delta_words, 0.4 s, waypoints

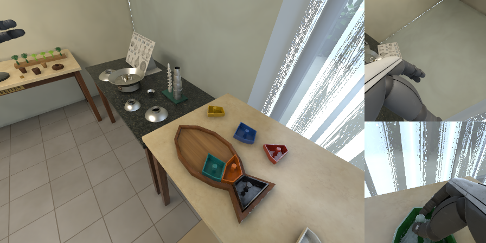R 769 561 71, 3 78 63, 100 0 -6, 7, tips 15 30 124, 16 60 126, 6 43 74. L -327 80 314, 92 -17 36, 35 -9 -93, 96, tips 15 12 123, 21 -106 124, 4 -106 125. Base. Camera 609, 0 69 73, 100 0 0

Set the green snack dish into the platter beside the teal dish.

R near 1 tipaway 0 close 7t501515495i503485494m500500497 L right 0 B500500500
